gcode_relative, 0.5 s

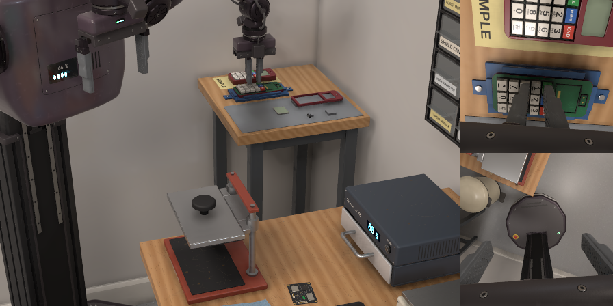R 306 -29 357, 0 0 -100, 0 -100 0, 110. L -26 685 40, 0 0 -100, 48 88 0, 17. Base. Camera 1346 -782 880, -62 62 -47, 71 70 -1

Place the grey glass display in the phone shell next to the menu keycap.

T1 G91 G1 X0.3 Y-0.1 Z-0.1
T2 G91 G1 X55.8 Y-17.6 Z2.7 A0.0 B0.1 C-34.3 S47.1
